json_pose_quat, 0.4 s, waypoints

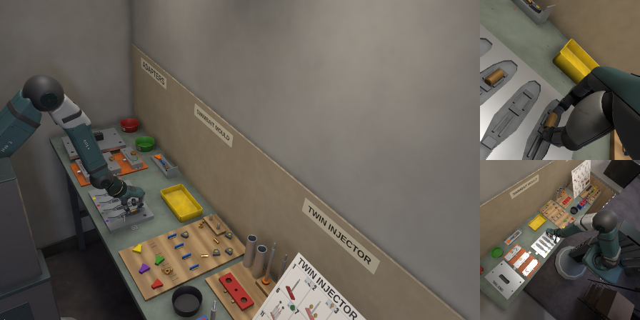R 96 -478 33, 2 0 -100, 1 -100 0, 12, tips 14 27 125, 15 63 126, 6 45 63. Base. Camera -973 -79 1069, 63 -53 -57, -57 -81 12
{"arm": {"position": [0.096, -0.478, 0.033], "rotation": [0.000, -1.000, -0.004, -0.012], "gripper": 0.012, "thumb": [0.014, 0.027, 0.125], "index": [0.015, 0.063, 0.126], "middle": [0.006, 0.045, 0.063]}, "base": [0.000, 0.000, 0.000]}

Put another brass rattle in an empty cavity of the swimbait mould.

{"arm": {"gripper": 0.020, "thumb": [0.015, 0.021, 0.125], "index": [0.015, 0.072, 0.126], "middle": [0.006, 0.042, 0.068]}, "base": [0.000, 0.000, 0.001]}
